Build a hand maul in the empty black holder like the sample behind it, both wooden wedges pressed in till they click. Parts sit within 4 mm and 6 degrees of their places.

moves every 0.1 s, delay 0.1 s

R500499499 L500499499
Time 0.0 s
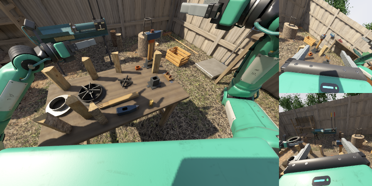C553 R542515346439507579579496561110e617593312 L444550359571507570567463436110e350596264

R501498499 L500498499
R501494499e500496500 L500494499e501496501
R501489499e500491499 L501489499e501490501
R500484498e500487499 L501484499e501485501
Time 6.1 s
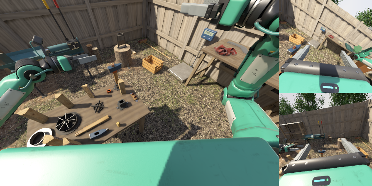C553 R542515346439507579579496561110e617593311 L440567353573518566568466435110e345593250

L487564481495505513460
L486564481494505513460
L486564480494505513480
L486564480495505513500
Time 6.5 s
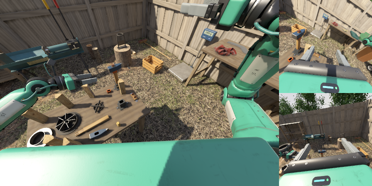C553 R542515346439507579579496561110e617593312 L434595346573535559568474432069e342587237

L485564480495506514500
L485564480494506515500
L485565481494506516500
L485564481495507516500
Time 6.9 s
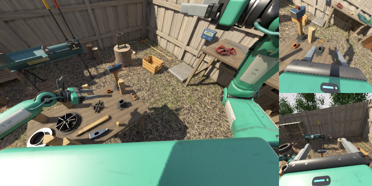C553 R542515346439507579579496561110e617593312 L427626337567556548567483427067e341585232

L484564481495507517500
L484564481495507517500
L484563481495507517500
L484563481495507516500
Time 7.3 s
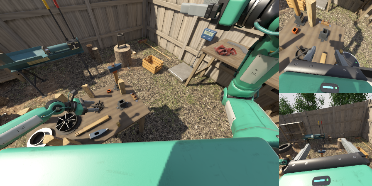C553 R542515346439507579579496561110e617593312 L420654329556574537561493421067e343591231

L485558483496506514500
L487550485496505511500
L491536489497503508500
L494523492499502505500
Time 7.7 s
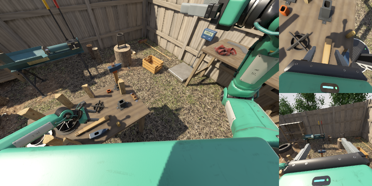C553 R542515346439507579579496561110e617593312 L415675323545584529556499417067e346597231

L497511496
hold
hold
hold
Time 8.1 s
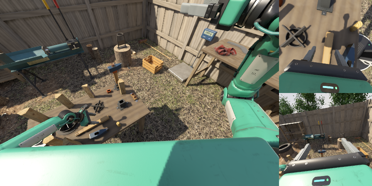C553 R542515346439507579579496561110e617593312 L413682321542586527554500416067e347600231

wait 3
L501498499
hold
L501498499
hold
hold
L502510498500499500500
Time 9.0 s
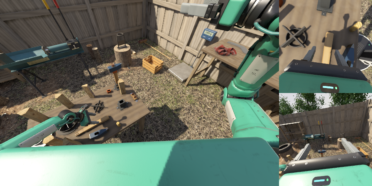C553 R542515346439507579579496561110e617593312 L413681321542586527554500416067e347600231

L503522497
L503527497
L501524498
L500518499
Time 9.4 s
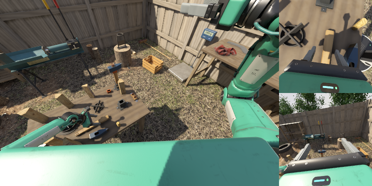C553 R542515346439507579579496561110e617593312 L414689321542586528555500416067e349605230

L500510499
L500504500
hold
hold
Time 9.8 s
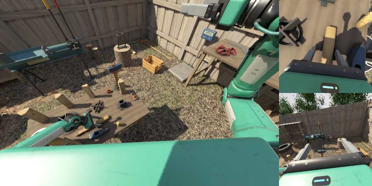C553 R542515346439507579579496561110e617593312 L414695321542586528555500416067e351608230

L500498499499500501460
L500498499499500500460
L501499499500500500460
L500500499501500500463
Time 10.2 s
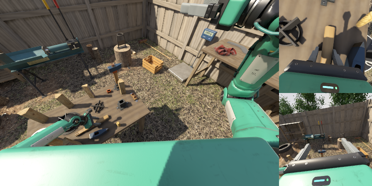C553 R542515346439507579579496561110e617593312 L414694321542587527555499416037e351608231

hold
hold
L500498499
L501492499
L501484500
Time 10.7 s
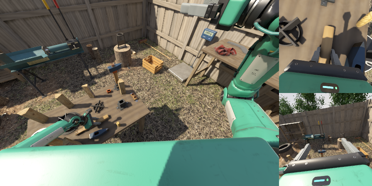C553 R542515346439507579579496561110e617593312 L414694320542587527555500416035e351608230

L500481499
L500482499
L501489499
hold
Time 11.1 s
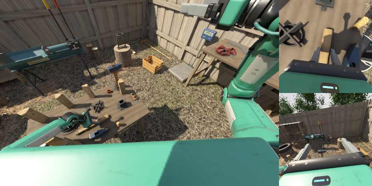C553 R542515346439507579579496561110e617593312 L414687321542587527555500416036e349603230

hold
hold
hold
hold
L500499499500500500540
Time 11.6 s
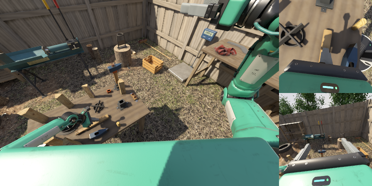C553 R542515346439507579579496561110e617593312 L414687321542587527555500416000e349603230

L500499499500500500540
L500499499500500500540
L501499499500500500540
hold
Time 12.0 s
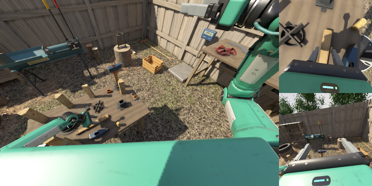C553 R542515346439507579579496561110e617593312 L414687320542587527555500416066e349603230

hold
L500502500
L500511500
L501519500500501500500
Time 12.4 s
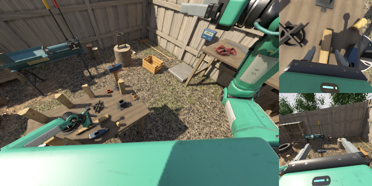C553 R542515346439507579579496561110e617593312 L414688321542587527555500416067e349604231

L501517500
L500511500
L500505499
hold
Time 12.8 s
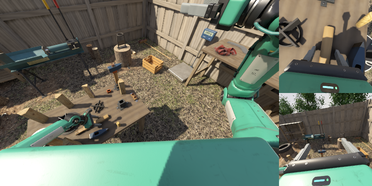C553 R542515346439507579579496561110e617593312 L414695321542587527554500416067e351608231

hold
L500499499501500500460
L500499499500500500460
L500499499500500500460
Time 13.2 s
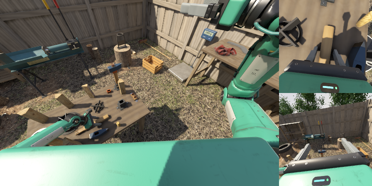C553 R542515346439507579579496561110e617593312 L414695321542586527554500416044e351608231

L500499500500500500465
L500497500
L501490499
L501483499
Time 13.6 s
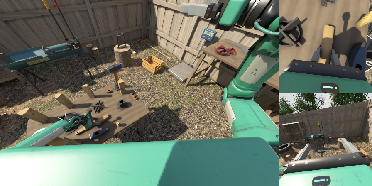C553 R542515346439507579579496561110e617593312 L414694321542586527554500416035e351608231

L500481499
L500483499
L500489499
hold
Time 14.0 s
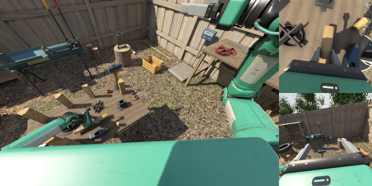C553 R542515346439507579579496561110e617593312 L414687321542586527554500416035e349604231

hold
R501501500 L502498501500500501500
R500509509497497496500 L506489508502503505500
R498520520494494493500 L512479517504507509500
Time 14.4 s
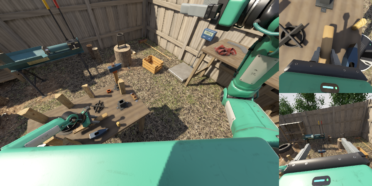C553 R542515347439508579579496561110e617594312 L414687321541587527554500416035e349604231

R497531528492492491500 L518468528506512515500
R496539531491491489500 L522460535508515520500
R495544527491491489500 L524457538510517522500
R493547522491492491500e496516493 L524457538511519524500
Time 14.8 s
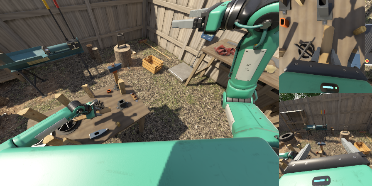C553 R540529359433526569570493571110e618597309 L422673334526592530535520408035e352609241

R492548517492493492500 L524458538510519525500
R491549513492493492500 L525460537509519526500
R491551509492493491500 L526464535507518527500
R492552506492492491500 L527467532506517528500
